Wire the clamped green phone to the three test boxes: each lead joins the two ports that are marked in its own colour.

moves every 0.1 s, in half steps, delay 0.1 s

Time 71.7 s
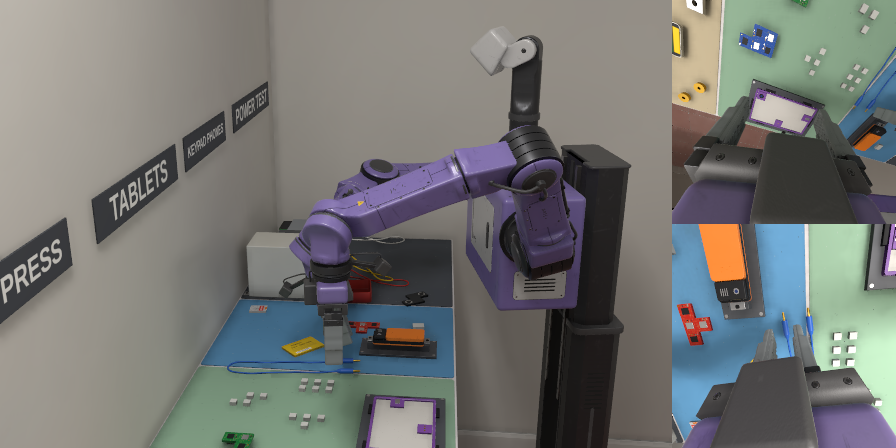C518 R502692619531595499497500400027e522624693 L495656547500600500496500600094e575576551

R496562499498502499500
R497556501
R499548502
R500530500
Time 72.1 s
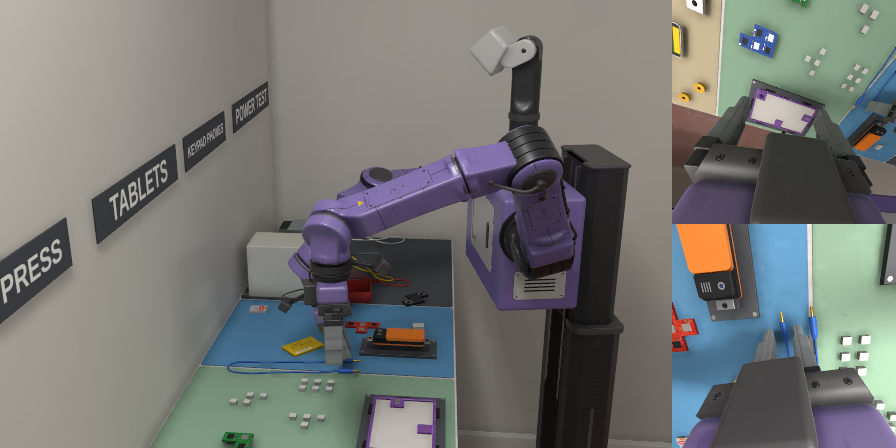C518 R501700619531595499496500400027e522629692 L495657547500600500496500600094e575576551

hold
hold
R500502500499500502473
hold
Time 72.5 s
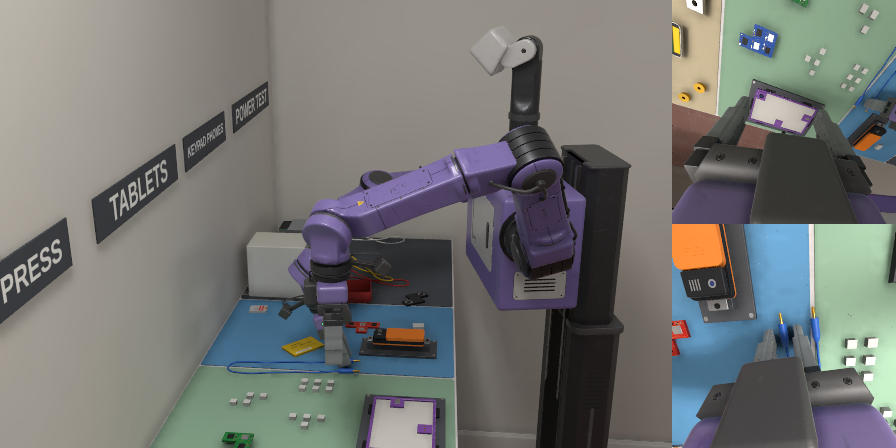C518 R501702619531595498496500400022e522630692 L495657547500600500496500600094e575576551

hold
hold
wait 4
R500472500500506500500e496492507
R500442500500514500500
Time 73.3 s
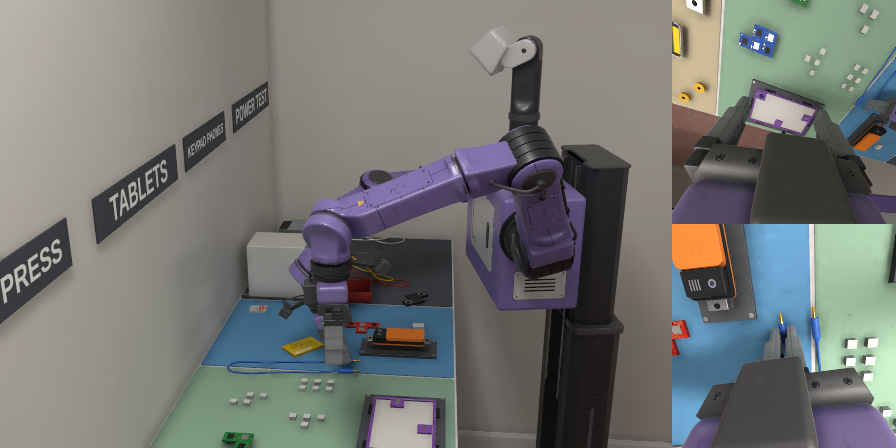C518 R501702619531595498496499400010e522630693 L495656547500600500496500600094e575576551

R497404505500526500500
R494380516501540498500
R489364531501560498500
R482354548499578497500e498402595
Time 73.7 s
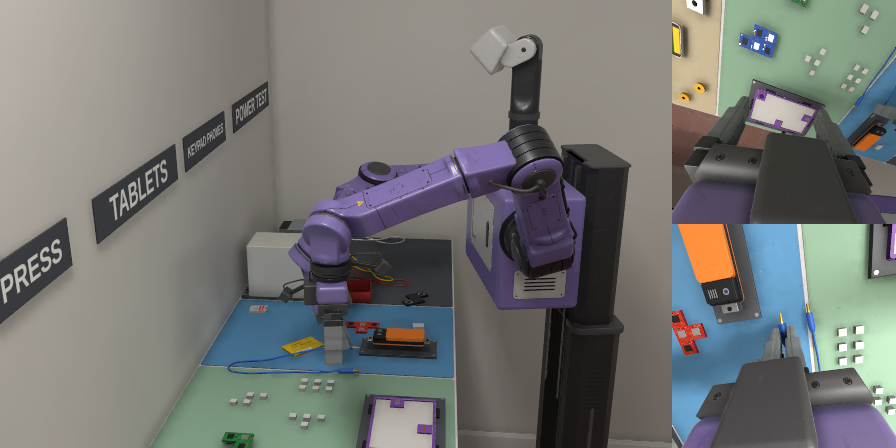C518 R500689620530595494483499402010e521620699 L495657547500600500496500600094e575576551

R475350565499592497500
R471348575499600497500
R471350582499604497500
R471356586499606497500
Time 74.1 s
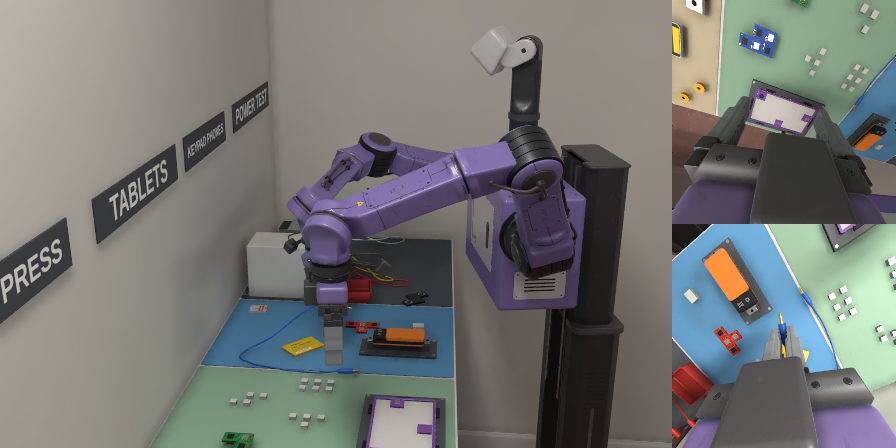C518 R496664630523595479435499424010e523604715 L495657547500600500496500600094e575576551

R472366592499608497500e558406611
R473378600499608497500
R476400614499608497500
R483426629498608499500
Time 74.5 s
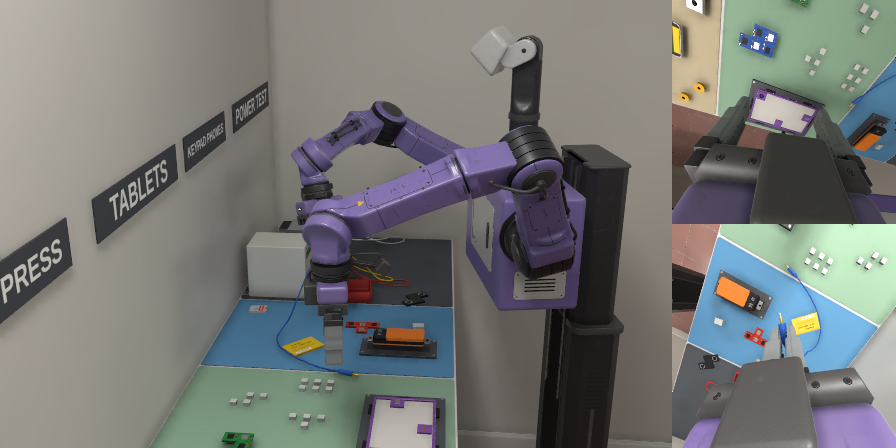C518 R492645644509595469405500469010e532590732 L495657547500600500496500600094e575576551

R494470638498606499500
R503512642498606499500e593466616
R512554640498606499500e590480606
R517582637498606499500e587486590
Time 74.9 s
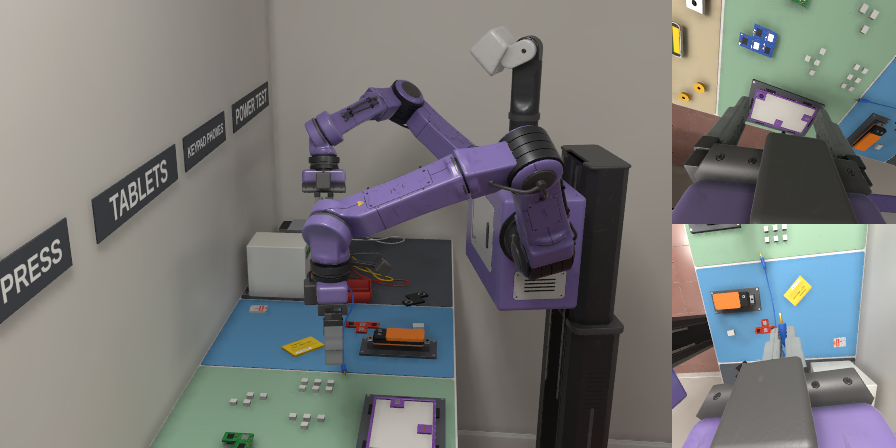C518 R491642662494594468401500517010e545583750 L495656547500600500496500600094e575576551

R521602630500606500500e582484567
R526614623500606500500e576478544
R529620621500606500500e567470519
R531624619500606500500e555462494
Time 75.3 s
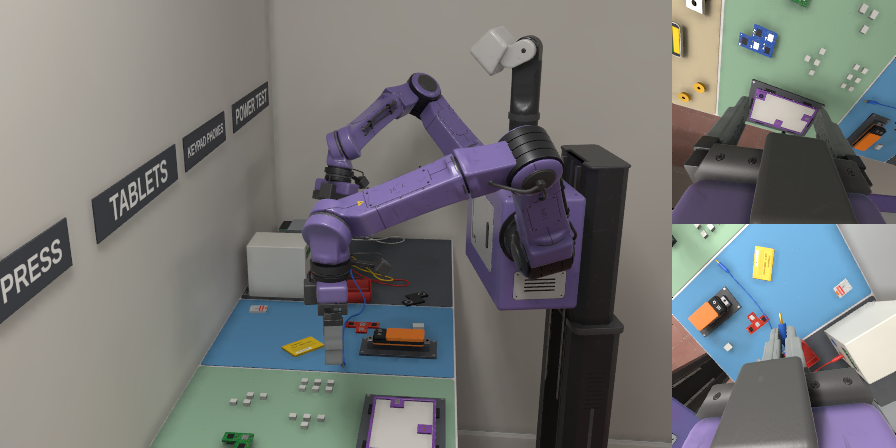C518 R493657682478594475425500566010e557581759 L495656547500600500496500600094e575576551

R531626619500608500500e541450465
R527626617500606500500
R515622604500602500500
R498614585500592500500
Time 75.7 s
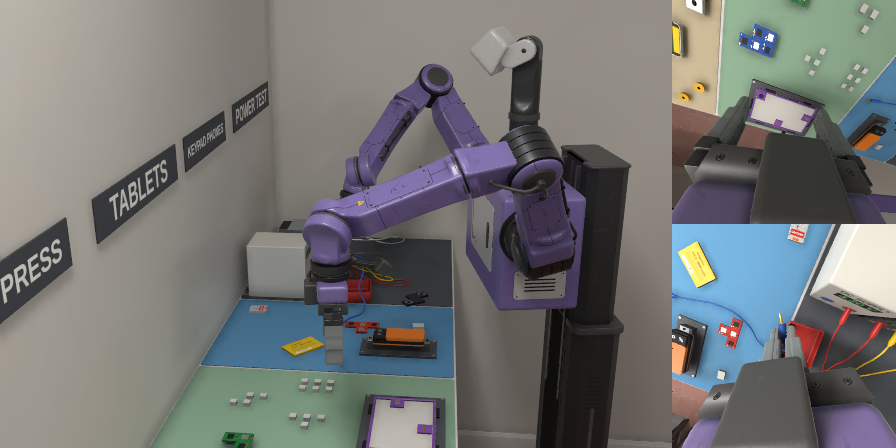C518 R497678701467594492477500597010e561573752 L495656547500600500496500600094e575576551

R476596561500576500500e435480379
R460576538500556500500e428504406
R448548523500534500500e440520450
R445526514500518500500e455524484
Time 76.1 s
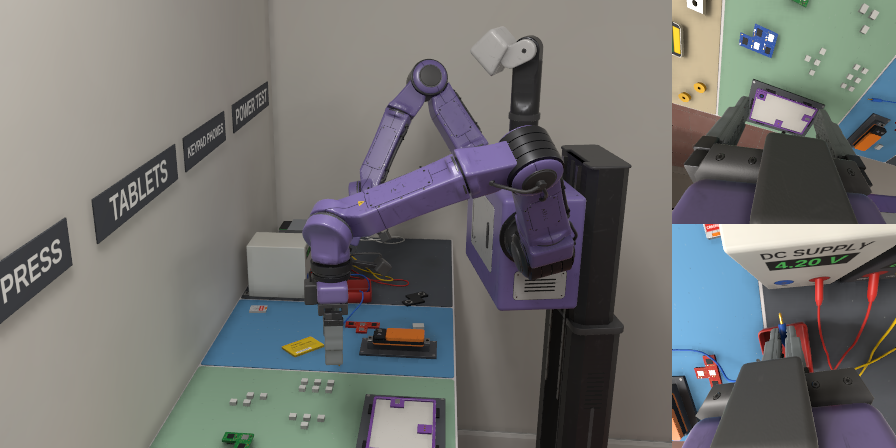C518 R493691709467594504511500599010e552572736 L495657547500600500496500600094e575576551

R457510510e473520501
Re487512505
hold
hold
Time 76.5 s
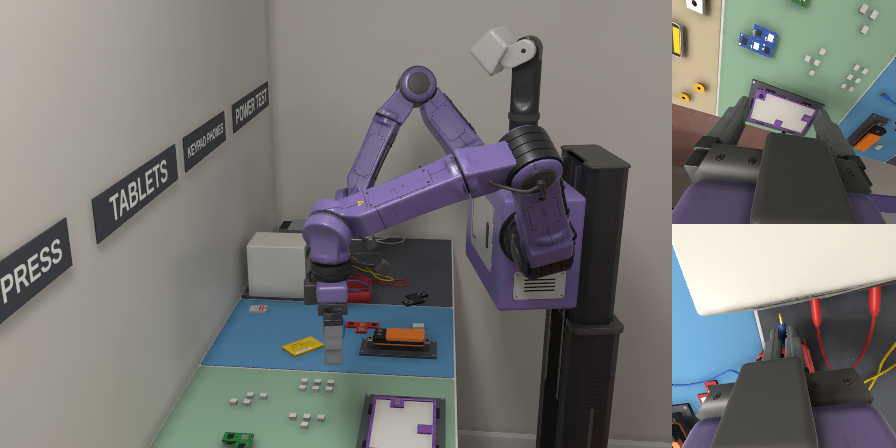C518 R487693710467594504514500599010e548574736 L495656547500600500496500600094e575576551

hold
hold
R497498498
R492496497
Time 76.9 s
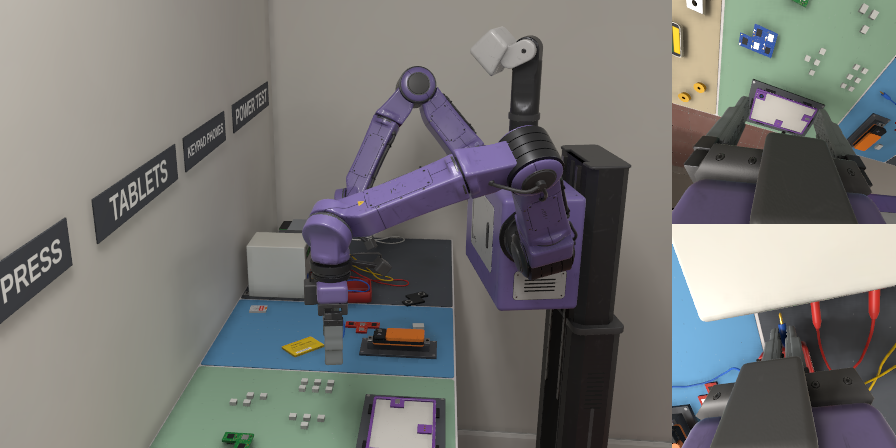C518 R487693710467594505514500599010e548574736 L495656547500600500496500600094e575576551

R487494498
R484496502
R482498502
R482500502
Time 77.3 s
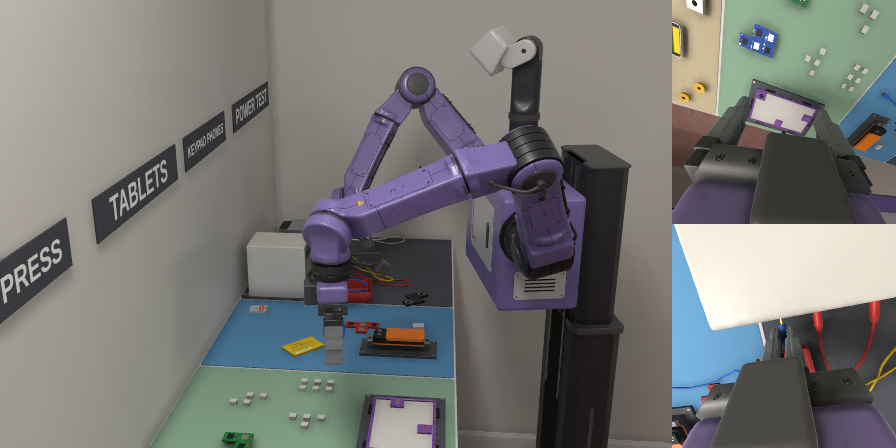C518 R485692710467594505514500599010e547575737 L495656547500600500496500600094e575576551

R482500502
R479500503
R473500504
R471500504
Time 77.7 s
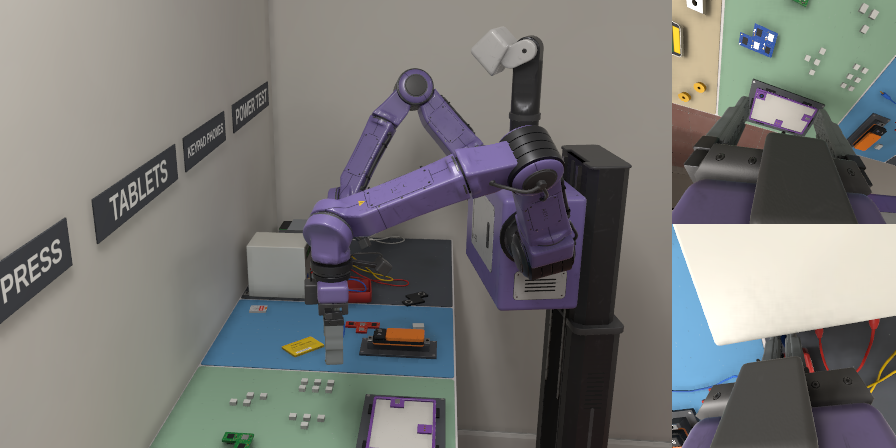C518 R483692710468595505514500599010e546576738 L496656547500600500496500600094e575576551

R468500505
R465500505
R472500505
R478500504e497502498
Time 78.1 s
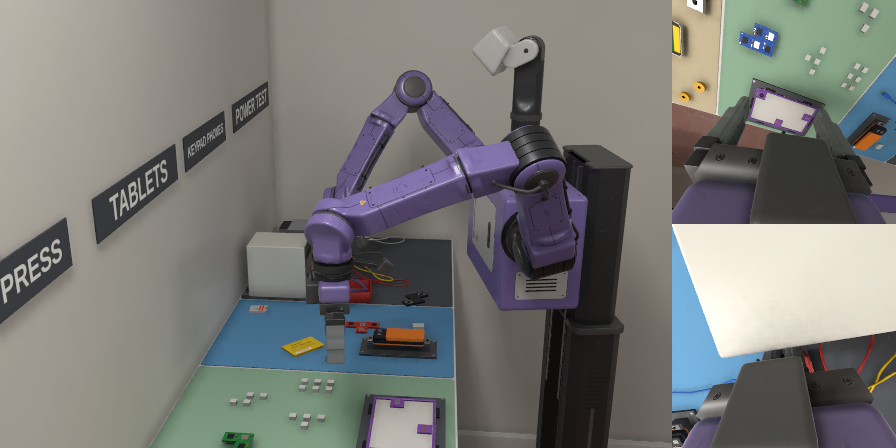C518 R482692711469595504514500599010e545578740 L496656547500600500496500600094e575576551

R489500502e504492491
R500500500500502507500e509486487
R503500499
R503500499
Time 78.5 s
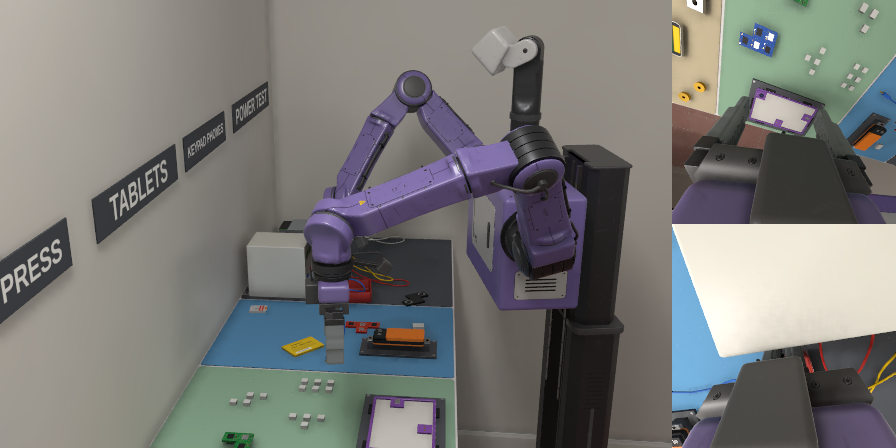C518 R482692711468595504514500599010e546577739 L495656547500600500496500600094e575576551

hold
hold
hold
hold
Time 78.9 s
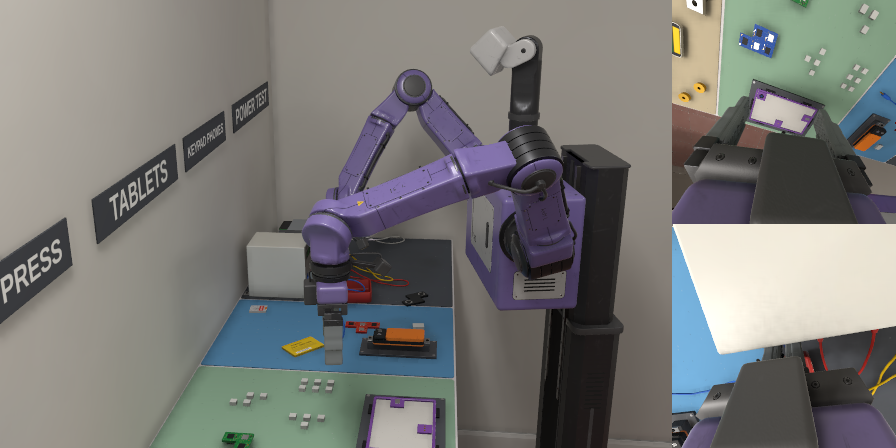C518 R482692710467594505515500599010e546576738 L495657547500600500496500600094e575576551

hold
R503498499
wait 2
R504498498500500500517
hold
R503498499
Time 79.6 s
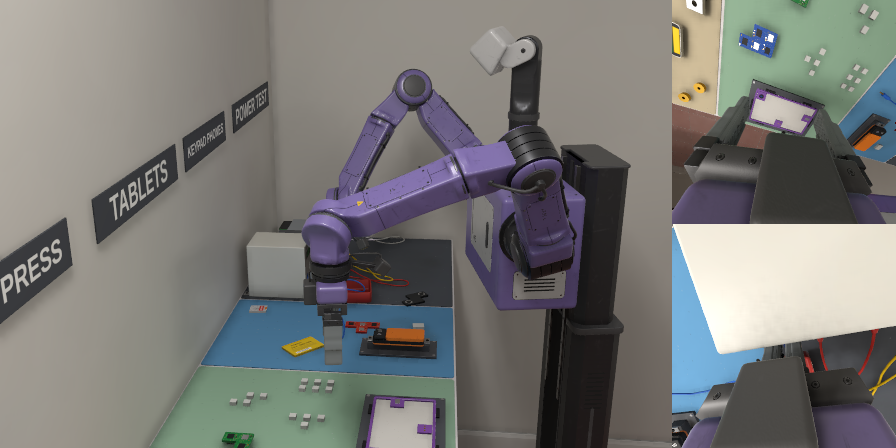C518 R483692710467594504515500599027e546576738 L495656547500600500496500600094e575576551

hold
R502498501
R510480499
R521460495500498500500
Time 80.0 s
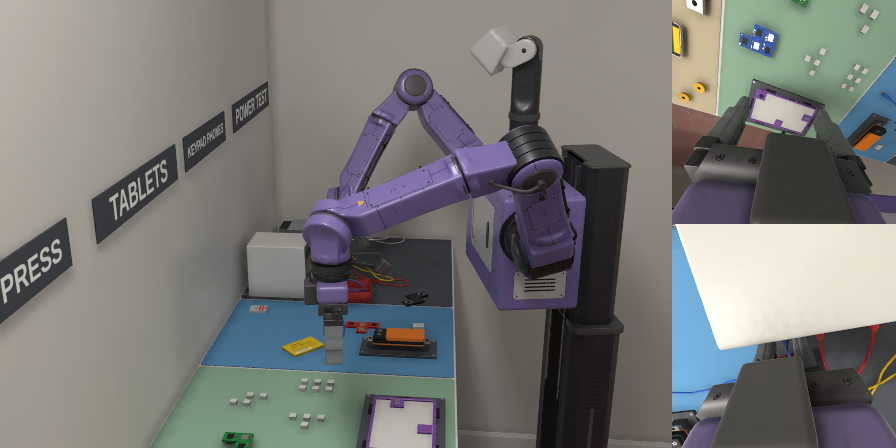C518 R483692710467594504515500599027e547576738 L495657547500600500496500600094e575576551

R527440477500492500500
R526432455501482498500
R511442419499466497500e517498518
R497456390501452496500e486514510
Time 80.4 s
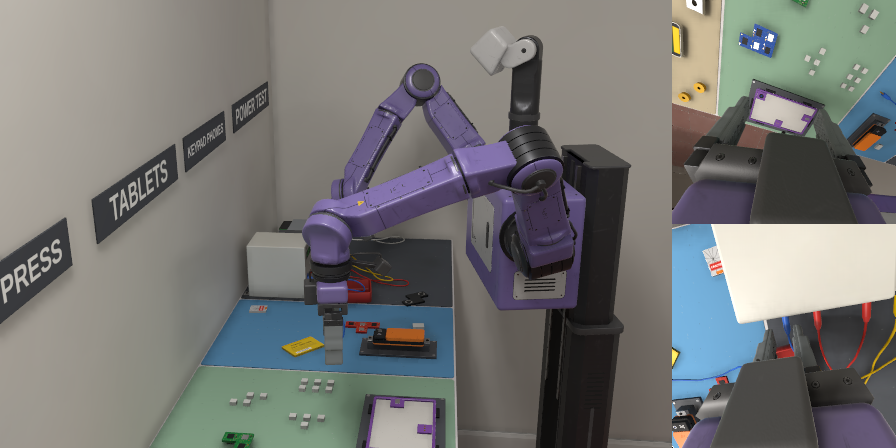C518 R486684707466594503510500599027e553573741 L495656547500600500496500600094e575576551

R486472375499446494500e463528501
R482480377499446494500e452530492
R484486395501454496500e456528487
R488488417499464497500
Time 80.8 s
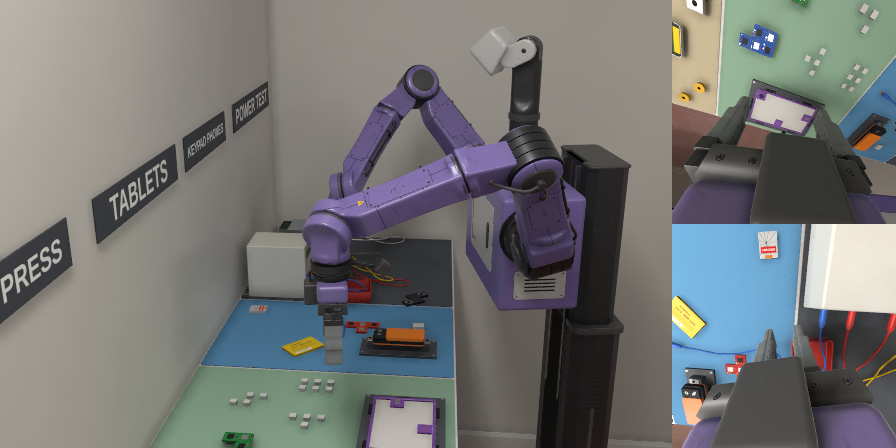C518 R485679687470595494481500598027e547576740 L495656547500600500496500600094e575576551

R492492447499476497500
R496496471
hold
hold
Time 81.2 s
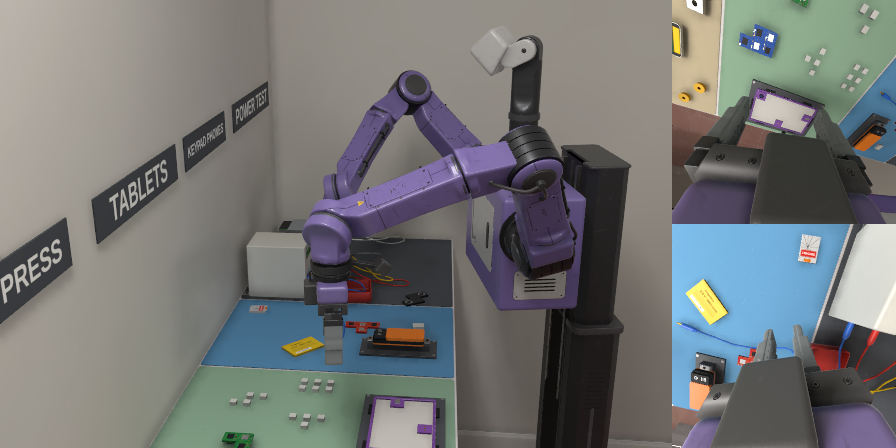C518 R484678681472596491471500596027e544579739 L495657547500600500496500600094e575576551

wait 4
R499502502
hold
hold
hold
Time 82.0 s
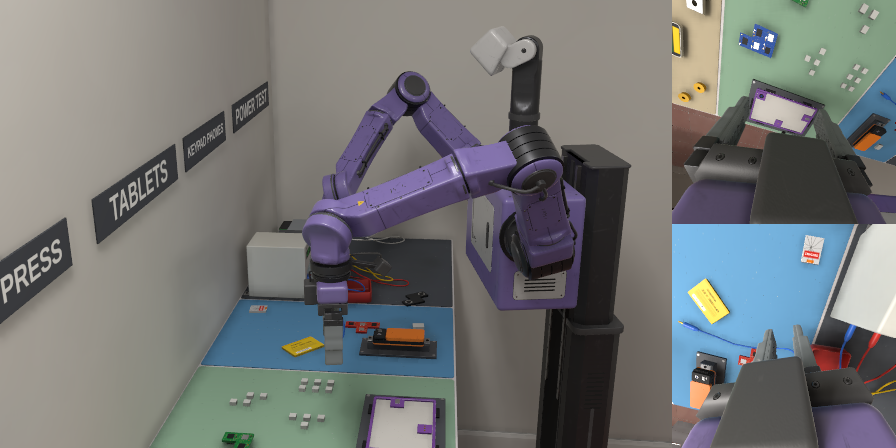C518 R484678681472596491471501596027e544579739 L495657547500600500496500600094e575576551

hold
B496500497
B483500491
R502498501 B467501482
B454501475
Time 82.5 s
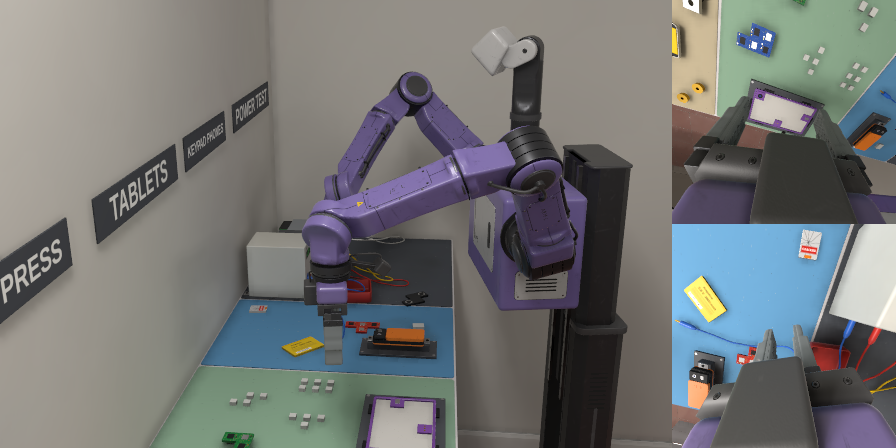C518 R489679684473596492473501596027e552579741 L497658550501600500498500600094e578576552

L512492503 B451501474
B457501478
B472500485
R491506499500500500500
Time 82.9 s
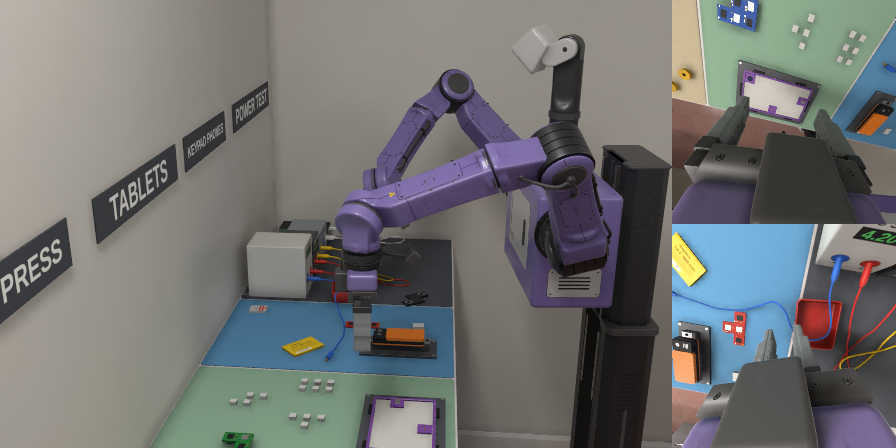C518 R510677692471595493479501598027e574579745 L510656558499600500505500600094e589576555

L489506498
hold
hold
hold
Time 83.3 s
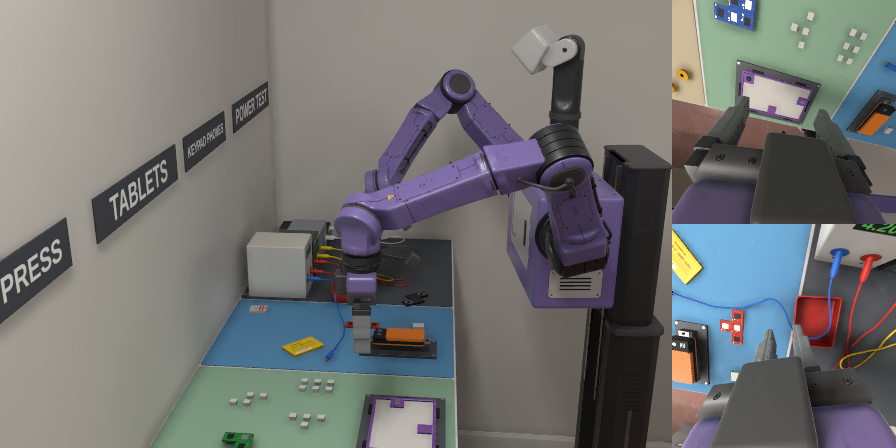C518 R509678692471595493479501598027e574579745 L509657557500600500504500600094e589576555

hold
hold
hold
R494502477500490500500
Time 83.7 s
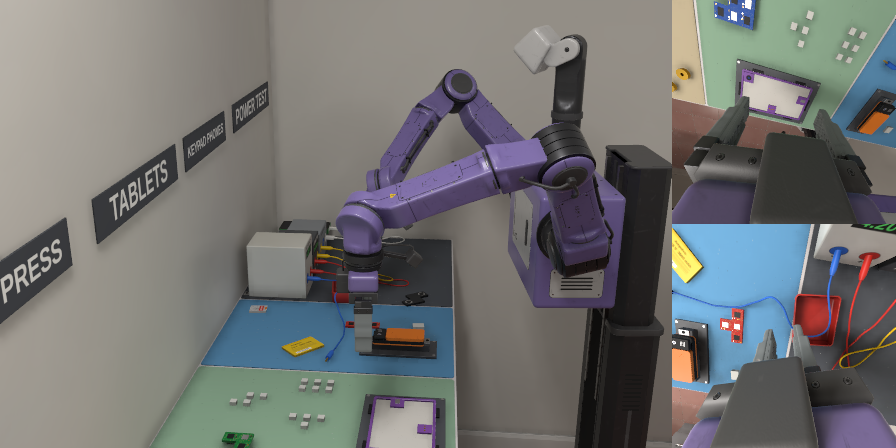C518 R509678692471595493479501598027e574579745 L509657557500600500505500600094e589576555

R489502452501478498500
R479502413502462497500
R469504385502450497500e436546459
R462506359502442494500
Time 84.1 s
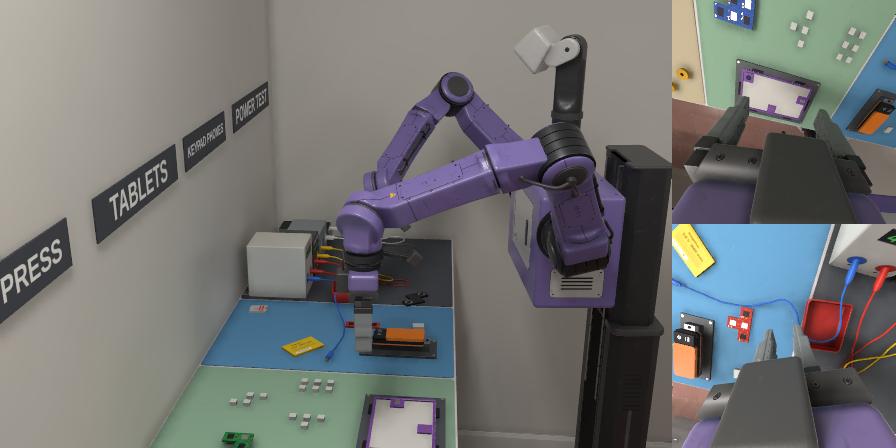C518 R506678682473596490465500594027e569582741 L509656558500600500505500600094e589576555

R461508346502434494500
R460508341502430494500
R461508336503428495500e426586406
R461514336502428497500e432594397
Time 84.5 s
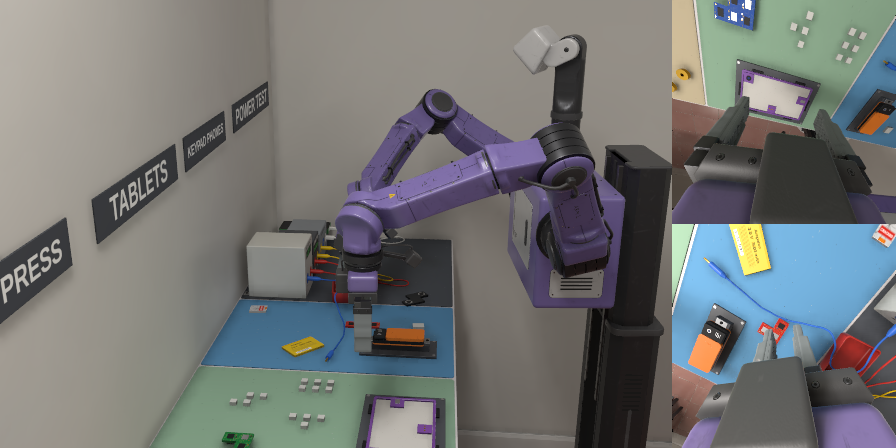C518 R500680656482597483432500573027e557592730 L509656557500600500505500600094e589576555

R460520338504428498500e441604383
R464534350504432498500
R468546365504436498500
R476550392501446498500
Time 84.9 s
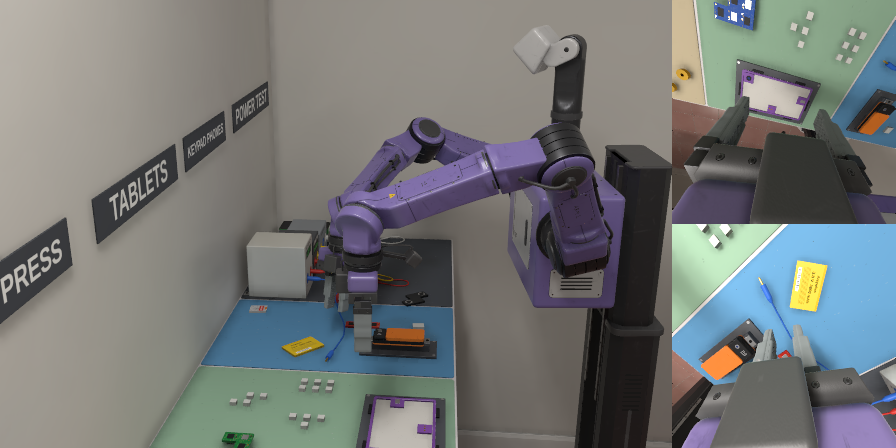C518 R495684637490598481413500549027e550608712 L509657557500600500505500600094e589576555

R483548418501458498500
R487534451500472500500
hold
hold
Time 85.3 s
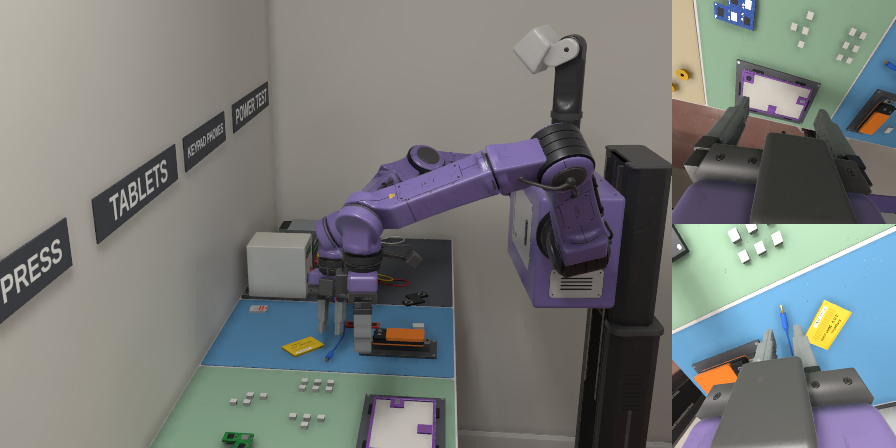C518 R493690626494598480405501532027e549619700 L509657557500600500505500600094e589576555

R499502497
hold
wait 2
R500518500
R500536500502502501500
